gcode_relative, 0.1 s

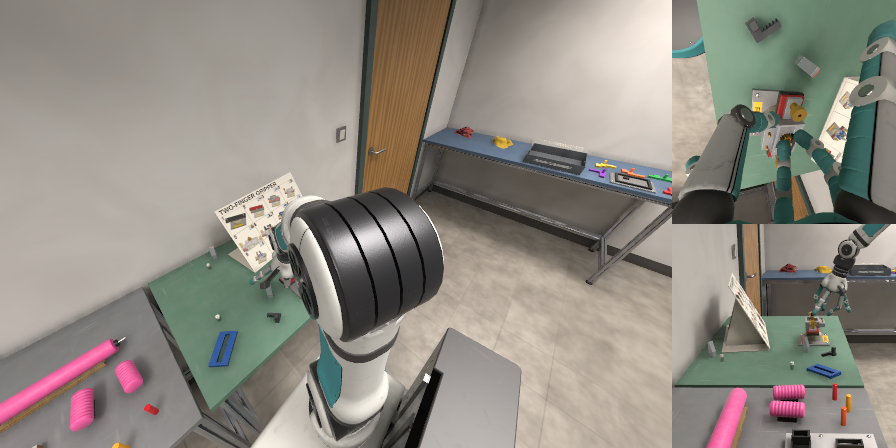R 420 -183 157, 31 -17 -93, 60 -73 33, 27, tips 0 -22 146, 113 -37 129, 12 17 147, -13 18 146, -110 -36 131. Base. Camera -9 118 771, 47 -63 -63, -80 -60 0

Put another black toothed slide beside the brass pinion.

G91 G1 X-6.0 Y22.0 Z-3.9 A0.8 B2.3 C3.6 S27.6
